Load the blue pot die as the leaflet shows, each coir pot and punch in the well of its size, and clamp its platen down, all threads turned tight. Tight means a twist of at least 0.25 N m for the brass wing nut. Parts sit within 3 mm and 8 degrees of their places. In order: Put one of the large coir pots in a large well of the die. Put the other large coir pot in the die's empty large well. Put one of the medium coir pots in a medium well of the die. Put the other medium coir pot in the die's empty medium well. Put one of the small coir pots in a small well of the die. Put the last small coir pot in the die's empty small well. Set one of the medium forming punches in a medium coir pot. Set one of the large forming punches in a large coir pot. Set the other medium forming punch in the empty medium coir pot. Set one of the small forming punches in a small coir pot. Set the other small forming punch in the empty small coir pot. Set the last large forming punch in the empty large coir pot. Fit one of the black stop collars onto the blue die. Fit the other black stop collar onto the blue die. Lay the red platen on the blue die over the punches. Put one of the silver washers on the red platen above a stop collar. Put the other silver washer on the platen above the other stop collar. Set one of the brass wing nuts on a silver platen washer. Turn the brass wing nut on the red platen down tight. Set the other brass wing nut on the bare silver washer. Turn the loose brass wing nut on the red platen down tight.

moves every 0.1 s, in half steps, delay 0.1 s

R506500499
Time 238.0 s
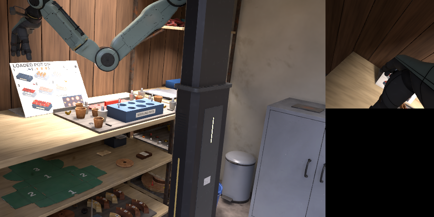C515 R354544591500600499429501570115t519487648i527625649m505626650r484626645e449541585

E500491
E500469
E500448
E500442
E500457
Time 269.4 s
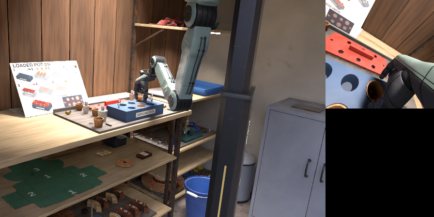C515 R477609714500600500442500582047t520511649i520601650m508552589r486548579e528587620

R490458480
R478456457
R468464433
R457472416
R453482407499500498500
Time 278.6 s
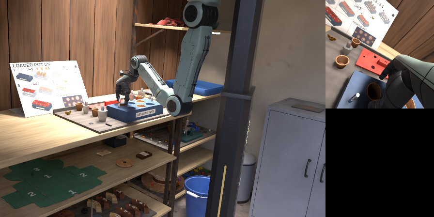C515 R453607686500600500442500581044t520513648i519599650m508552589r487549579e526589607

R513458552500508500500
R518468574500510500500
R521476590500512500500
R523484598500514500500
R524488600502516499500
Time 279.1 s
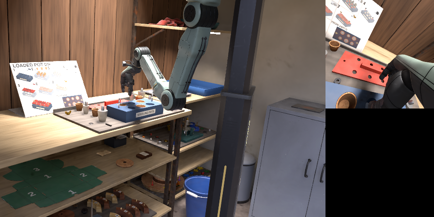C515 R457598704500600499450500587044t520513648i519599650m508552589r487549579e520586620

R525492597502518499500
R525496597502518499500
R524500600502518499500
R523502598503516501500
R523504598503516501500
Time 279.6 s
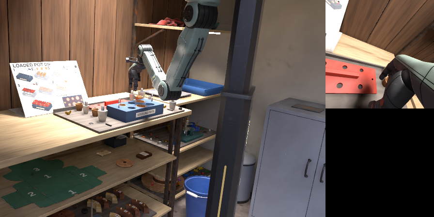C515 R463596729500600499463501593044t520513648i519599650m508552589r487549579e515579637

R523506598502516499500
R523508594502514499500
R521514586503512501500
R517520572504510500500
R513526556504508500500
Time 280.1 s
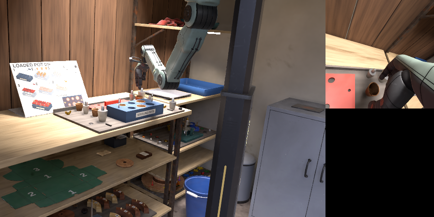C515 R471599758500600499477501597044t520513648i519599650m508552589r487549579e514569653

R507530532
R502532513503502501500
R498522501
hold
hold
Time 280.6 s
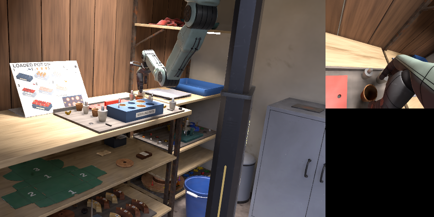C515 R472606764500600500480500598044t520513648i519599650m508552589r487549579e514566657

hold
R498516501t500503500i500498500
R498530501t500504500
R498538501t500504500i500498500m500500498r500500498
R500540500t500501500m501500500r500500501
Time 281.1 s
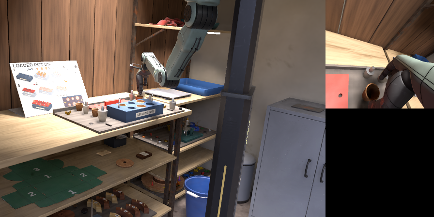C515 R472610764500600500480500598040t520516648i520597650m508552589r487549579e514566657

R500534500i500499500m500500501
R500526500
R499514498
hold
hold
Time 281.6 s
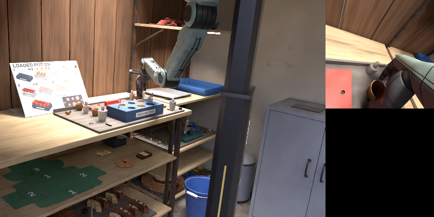C515 R472617765500600500480500598039t520516648i520596650m508552590r487549580e514567656

hold
Rt500503500i500497500
Rt500507500i500493500
Rt500510500i500490500
Rt500500501i500499500
Rt500501500i500498499m500500498r500500498
Rt500502500i500497500m500500497r500500497
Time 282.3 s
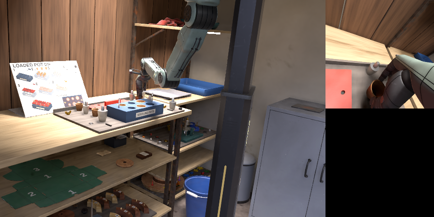C515 R472617764500600500480500598030t520522649i520590650m508552590r487549580e514567656

R500490500i500497500m500500497r500500497
R500474500m500500497r500500498
R501454497t500503500i500497500r500500498
R502438495499500498500
R505424484i500496499
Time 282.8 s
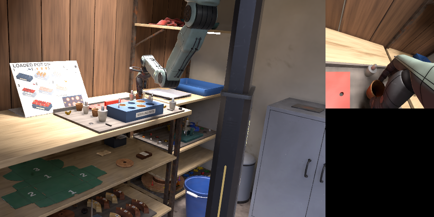C515 R472612764500600500480499598029t519523649i520589650m508552585r487549576e514567656

R509412469
R515416450
R521428431
R525446417
R529464407
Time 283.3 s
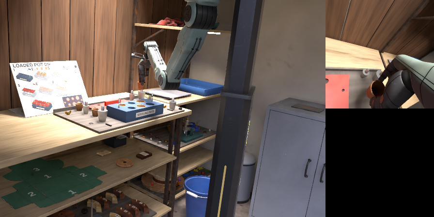C515 R475592756500600501480499598028t519523649i519588650m508552585r487549575e515570652

R530480401
R531492399
R533502398
R533510398
R530516401
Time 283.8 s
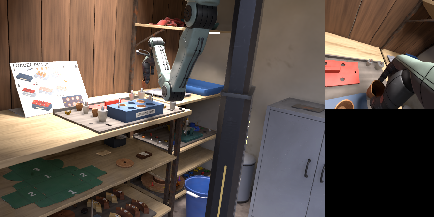C515 R484585727500600501480499598028t519523649i520587650m508552585r487549575e521581635

R527526408
R523536423
R518546443
R511548465
R507544483
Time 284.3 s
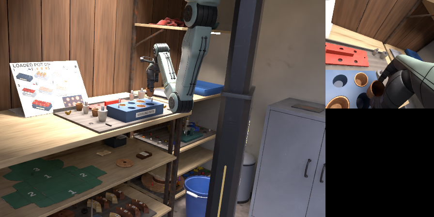C515 R491592704500600501480499598028t519523649i520587650m508552585r487549575e529589614

R502532495
R499516498
hold
hold
R500498500
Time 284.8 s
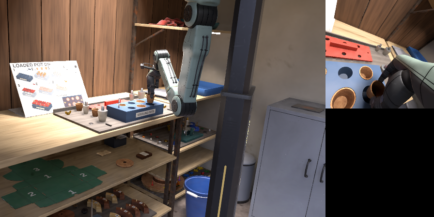C515 R491599702500600500480500598028t519523649i520587649m508552585r487549575e532590608

hold
R500502500
R500512500
R500524500
R500534500
R502536499
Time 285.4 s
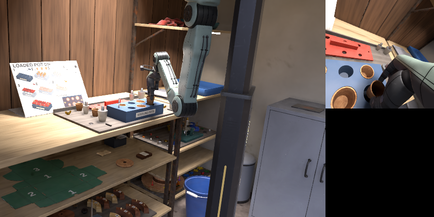C515 R491603702500600500480500598027t519523649i520587649m508552585r487549575e533590607

R502532499
R500524500
R499512498
hold
hold
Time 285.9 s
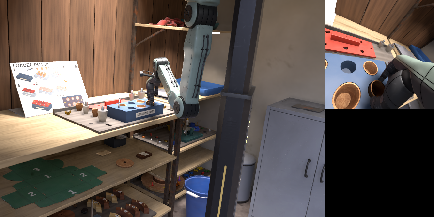C515 R491609702500600500480500598027t519523649i520587649m508552585r487549575e534590603

hold
Rt500502500i500499500
R500500500t500499500i500500501
Ri500501500
hold
Rt500499500i500501499
Rt500498500i500501500
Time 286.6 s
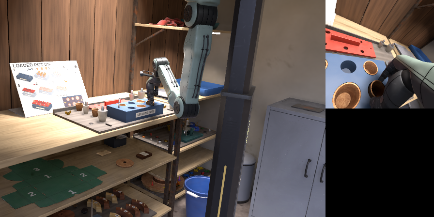C515 R491609702500600500480500598029t519522649i520588650m508552585r487549575e534590603

Rt500494500i500505500
Rt500493500i500508501m500500502r500500502
Ri500506500m500500503r500500503
Ri500503500m500500504r500500503
Rr500500502
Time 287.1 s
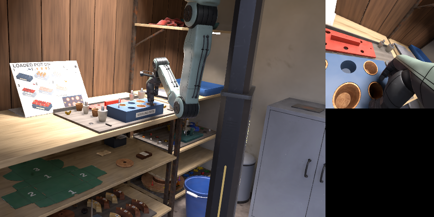C515 R491609702500600500480500598040t519515649i520596650m508552587r487548577e534590603

hold
R500490500
R497472499t500501500r500500501
R483458493500498500500
R463452485500496500500
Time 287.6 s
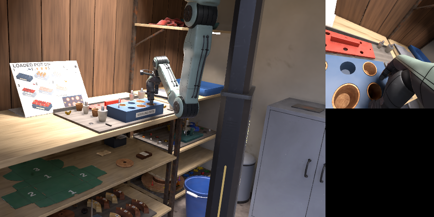C515 R491608702500600500480500598041t519514649i519597650m508552589r487548579e534590604

R443456475500496500500
R423466468500494500500
R409476463498494501500
R406484461498494501500
R406490461500492500500
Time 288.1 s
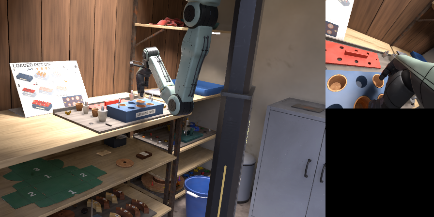C515 R474596695500600500476500597040t519515649i519597650m508552589r487548580e527589610

R407496462500492500500
R406500461498492501500
R406502461499492503500
R406504461499492503500
R406506461498492501500
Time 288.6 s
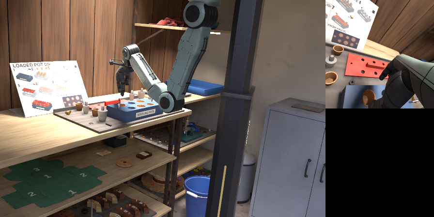C515 R447595684501600500469500595040t519515649i519597650m508552589r487548580e516587612

R411512462500494500500
R416518464501494502500
R428526469499494503500
R443534477
R463536485501498502500
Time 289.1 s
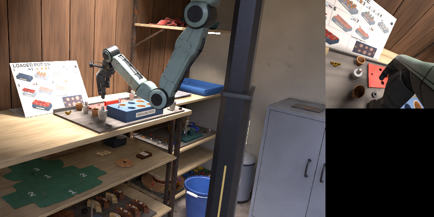C515 R423600674501600500463500593040t519515649i519597650m508552589r487548580e505584612

R485536492501498502500
R497528499
hold
R502502499
hold
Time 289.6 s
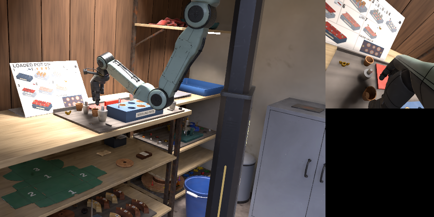C515 R418607672500600500462500593040t519515649i519597650m508552589r487548580e505584611

R500500500
R500508500t500503500i500497500
R500522500t500502499i500498500
R500534500t500503499i500497500m500500498r500500498
R500540500i500498500m500500501r499500500
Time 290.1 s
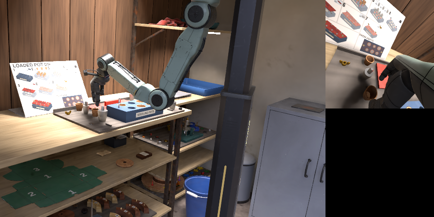C515 R418609672500600500462500593038t520517649i519595650m508552589r487548580e506584610

R500538500t500501500m500500501
R500532500t500502500i500498500m500500499r500500499
R500520500t500499500i500499500m500501500r501500500
Rt500502500i500497500m500500499r500500499
Rt500501500i500499500m500500501r500500501
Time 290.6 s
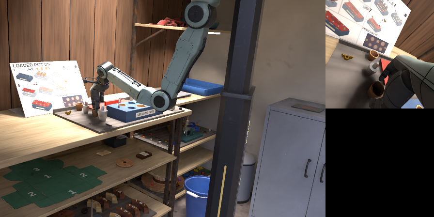C515 R418619672500600500462500593034t519519648i520592650m508552589r487548579e508585609

Ri500501500
Ri500501500
Rt500502500i500496500
Rt500506500i500492500
Rt500509500i500490500
Rt500510500i500495500
Rt500502500i500495500
